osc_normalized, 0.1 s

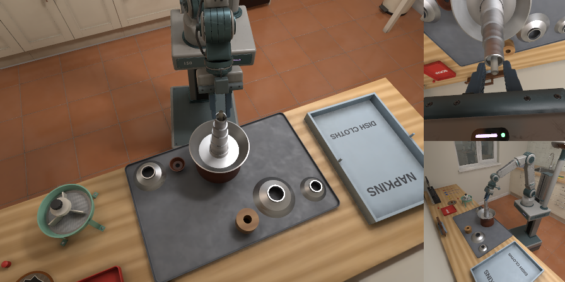R 596 18 321, 43 2 -90, -3 100 0, 28. Camera 1014 -48 929, -48 5 -88, 9 100 0

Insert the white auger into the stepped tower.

[0.000, 0.000, 0.000, 0.000, 0.000, 0.000, 0.26]
